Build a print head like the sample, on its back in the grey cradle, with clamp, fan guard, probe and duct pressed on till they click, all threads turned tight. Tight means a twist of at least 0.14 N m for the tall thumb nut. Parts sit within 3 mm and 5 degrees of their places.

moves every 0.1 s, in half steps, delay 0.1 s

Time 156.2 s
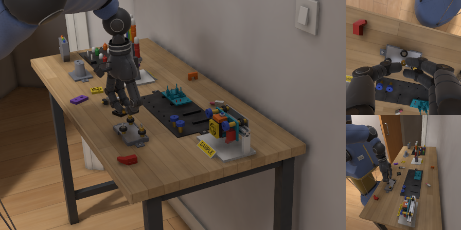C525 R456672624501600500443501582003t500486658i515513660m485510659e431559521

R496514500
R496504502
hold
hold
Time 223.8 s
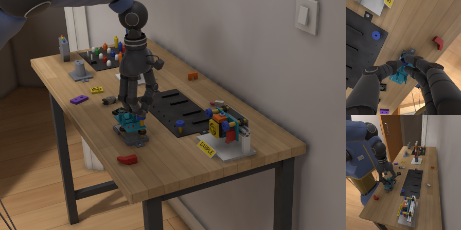C525 R468664617500600499432499427004t500486677i515512678m485513678e425552519

R500502500500580498500m500500501
R500496500500550498500m500500501
R498490502500514500500
R498490502500470500500e492492498
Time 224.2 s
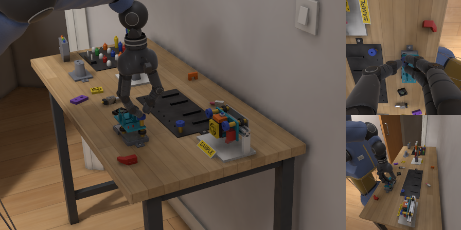C525 R469663617500600499407500464004t500486677i515513678m485513679e427555518

R496492504500434500500i500499500e490488502
R496494504500418500500e492490502
R496498504500416500500m500500499
R496498504500416498500
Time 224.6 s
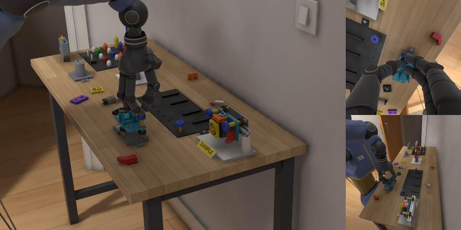C525 R468662617500600500441500420004t500486677i515513679m485512678e425552519

R496496502500416498500e494492502
R496496502500416500500
R494498502500416500500e492490504
R494498502500416500500
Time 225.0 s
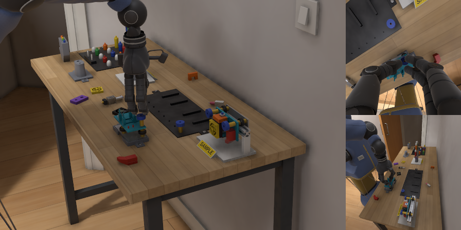C525 R468662617500600500492500400004t500486677i515513679m485512678e423550520

R494496500498416500500
R496498500500416500500e494490502
R496500502500422500500
R496504500500452498500
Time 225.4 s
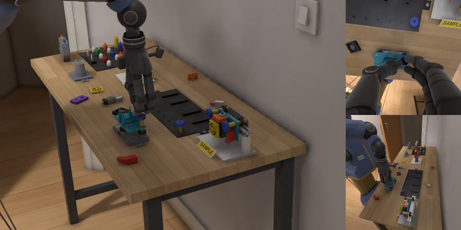C525 R467662617500600500558500419004t500486677i515513679m485512678e421546521

R498512500500488498500
R500508502500532500500
R500504504500568502500e512516497
R500504502500584502500i500501500
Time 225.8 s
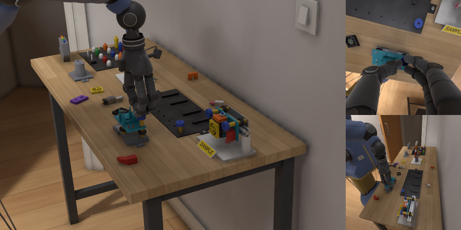C525 R468664617500600500550500414003t500486677i515511678m485513678e422547521

R498504502500586500500e510518492
R498502502502586500500i500503501m500500501
R498502502502588500500
R500502500500588500500e512516493
